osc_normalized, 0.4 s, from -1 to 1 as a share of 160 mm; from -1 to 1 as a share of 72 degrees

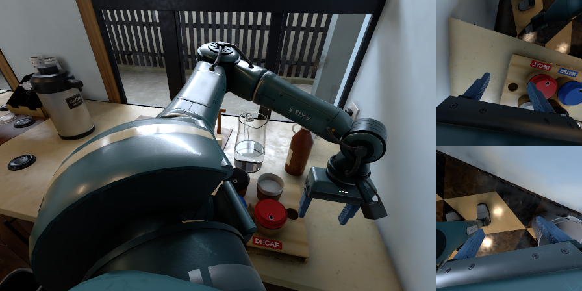R 91 -360 488, 0 -1 -100, 2 -100 1, 110. L 380 268 1012, -3 1 -100, -86 51 3, 79. Base. Head 70 36. Camera 59 82 1420, 28 76 -59, 94 -34 0

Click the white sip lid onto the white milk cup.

[0.000, 0.000, 0.000, 0.000, 0.000, 0.000, -1.00, -0.201, 0.402, -0.010, 0.043, 0.013, 0.505, -0.44, 0.000, 0.000, 0.000, 0.000, 0.000]
